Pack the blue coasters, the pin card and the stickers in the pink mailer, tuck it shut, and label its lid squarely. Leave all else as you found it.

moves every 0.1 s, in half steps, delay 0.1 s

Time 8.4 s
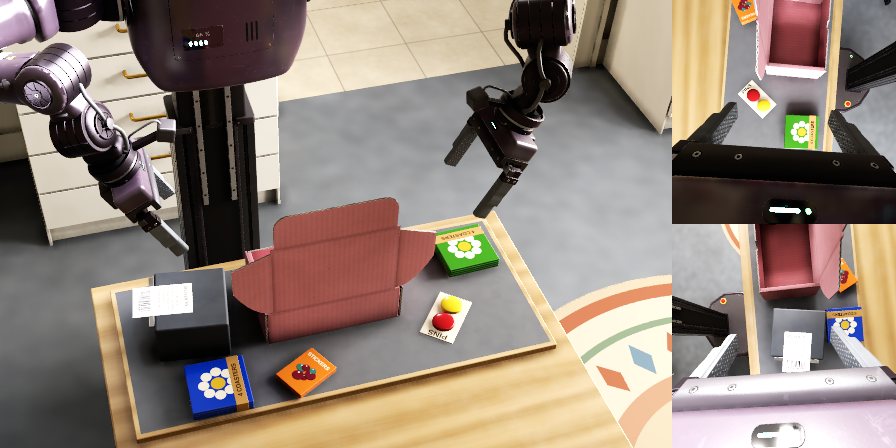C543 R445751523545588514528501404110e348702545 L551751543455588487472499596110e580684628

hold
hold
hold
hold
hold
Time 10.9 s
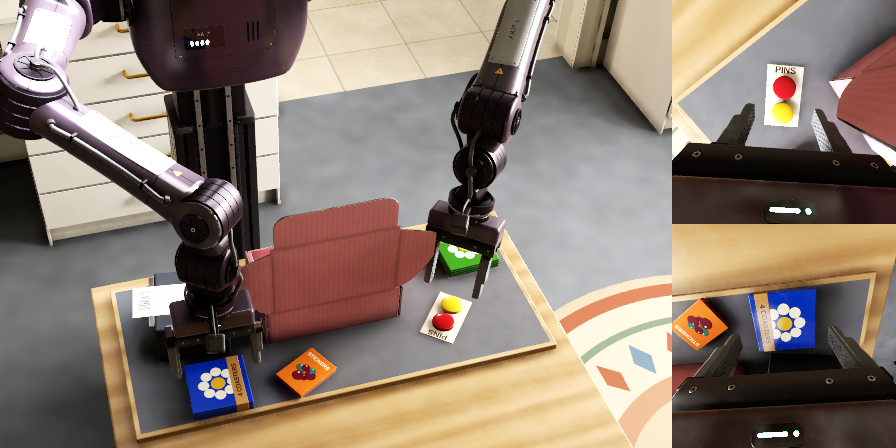C543 R461791488500600500404500474104e401696525 L550791528488596473409500541069e580694612

hold
hold
hold
L499498502
hold
hold
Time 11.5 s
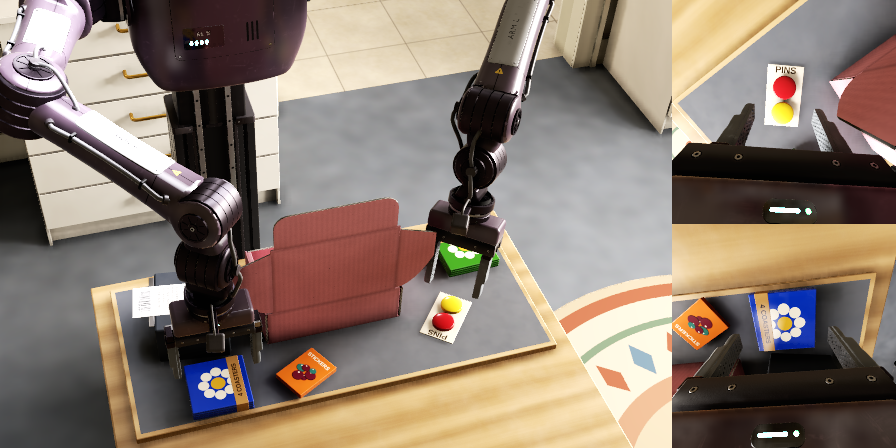C543 R461790488500600500404500473104e401696525 L550791528488596473409500541069e580694612

hold
R499522502500502500500
R499546502
R497552501499502502500
R497546501497502501483
R496536502
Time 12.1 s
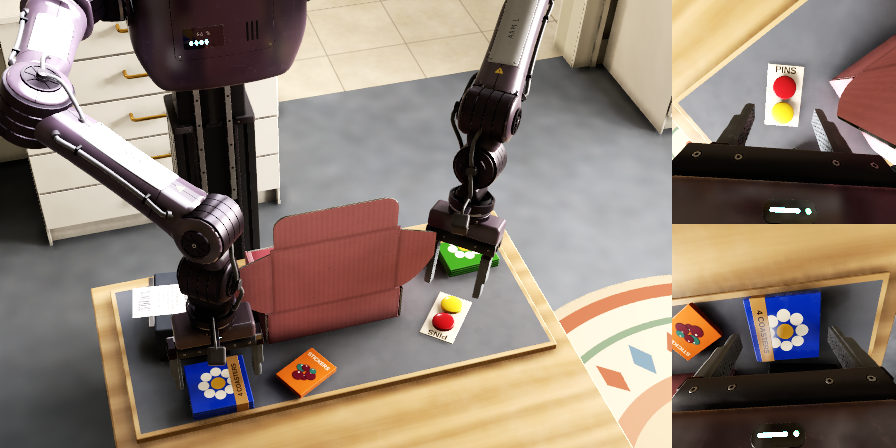C543 R461798488499600500403500475104e403701525 L550791528488596473409500541069e580694612

R498522503501500498482 L496498502
R496510502
hold
hold
hold
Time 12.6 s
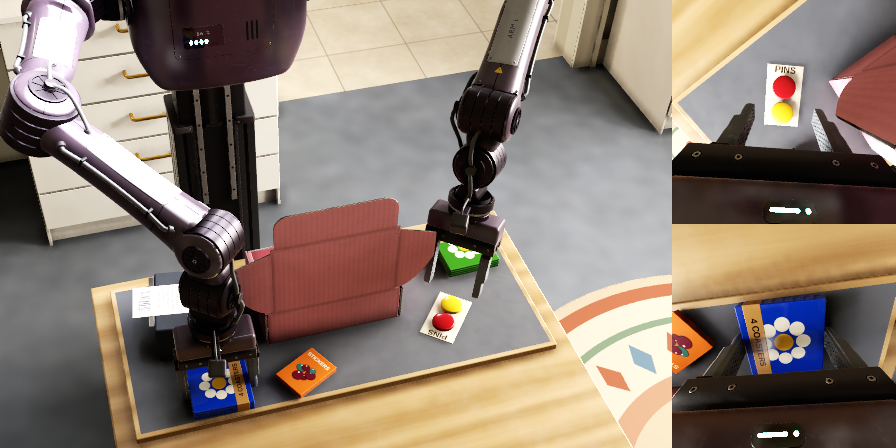C543 R461804488500600500403500475090e404704525 L550791528488596473409500541069e580694612

R489464495500480500500
R480424487500458500500
R466398486500444500500
R453398496500436500500
R448408519500434500500
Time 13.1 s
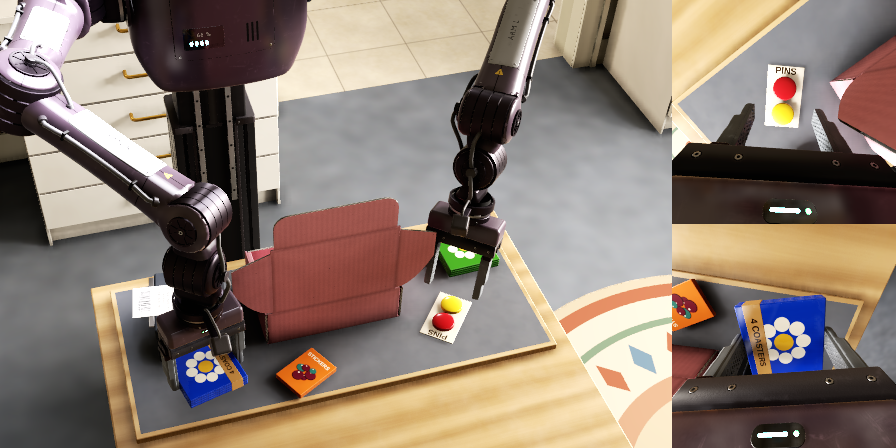C543 R456788485500600500417500444090e399694525 L550791528488596473409500541069e580694612

R450424541500432500500
R462442559500432500500e449448520
R475454572502432501500
R488466581502432501500
R498478584500432500500
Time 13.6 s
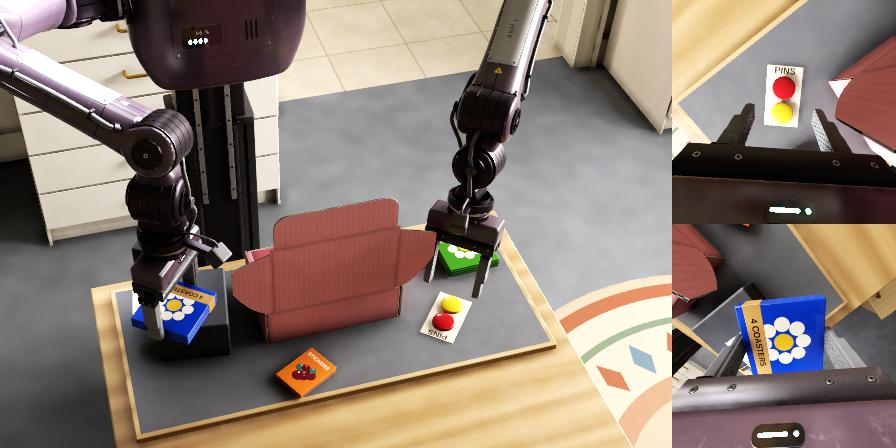C543 R446770499500600499469499405090e383678530 L549791528488596473409500541069e580693612

R510486585500432500500
R519490581502432501500
R531496577502432501500
R542504572501434498500
R553510565501434498500e555490492
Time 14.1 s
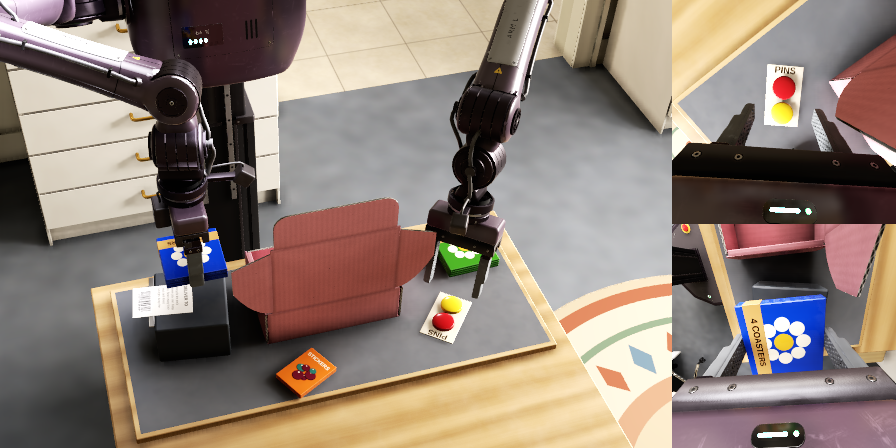C543 R451768521500600500534500406090e381673533 L550791528488596473409500541069e579693612

R561516556500432500500e572490492
R571520546500432500500
R579522537500432500500
R585526526500432500500
R590530515501434498500
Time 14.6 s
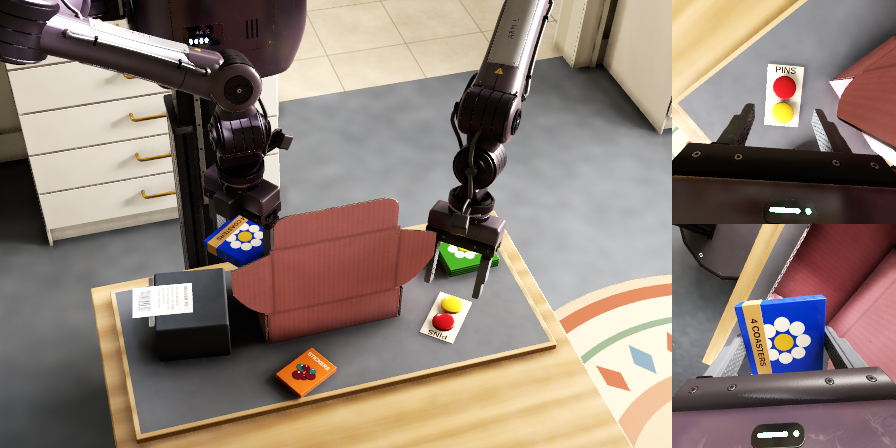C543 R471773534499600500585500447090e401672531 L550791528488596473409500541069e579693612

R596532507501434498500
R599532502499438497500
R582528498498452499500
R557518496498470499500
R527508498499486497500
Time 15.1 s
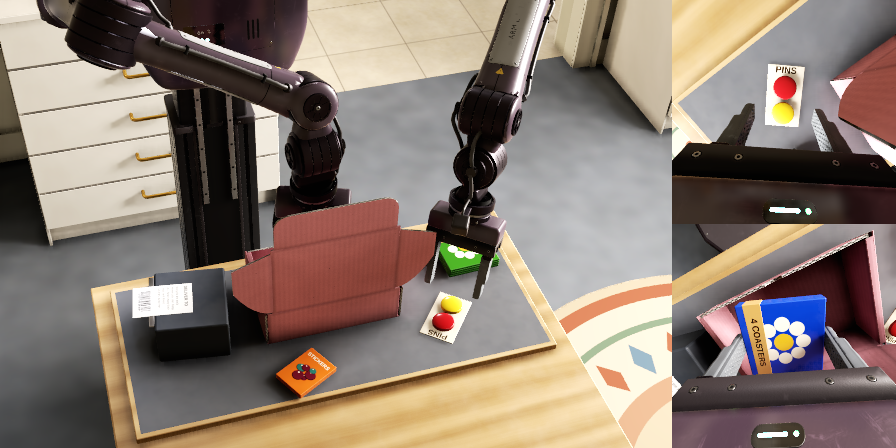C543 R496782535499600500600501499090e428676535 L550791528488596473409500541069e579693612

hold
hold
R496496502500500500500
hold
R499502502
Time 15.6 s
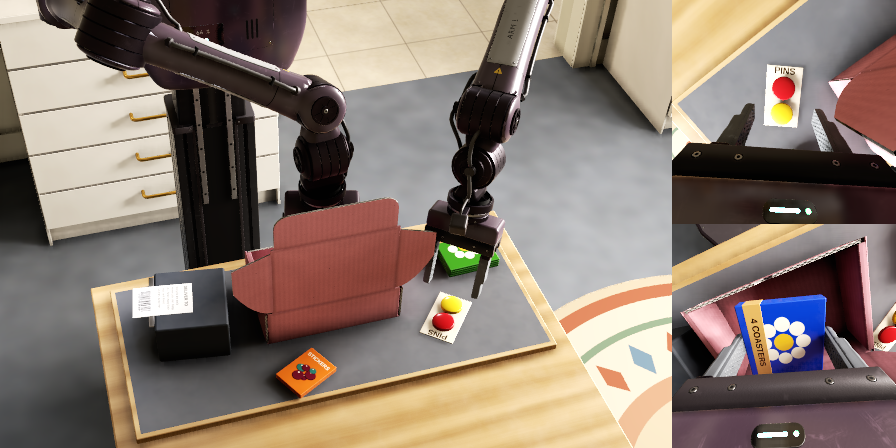C543 R498783534500600500600500502090e431677536 L549791528488596473409501541069e579693612

R497522501
R494546498500498500500
R494560498
R496562500
R498552503
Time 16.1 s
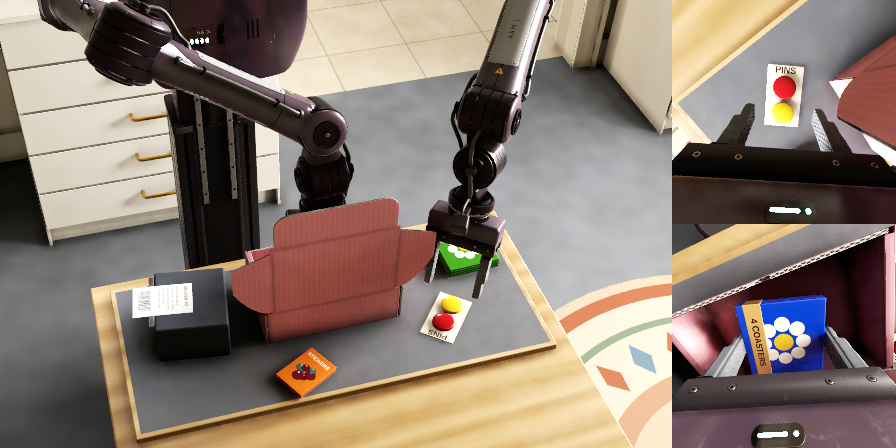C543 R498794534500600501600500503090e434683536 L550791528488596473409500541069e579693612

R498538503
R496526502
R497516501500500500510
R497506501500500500509
R497500501
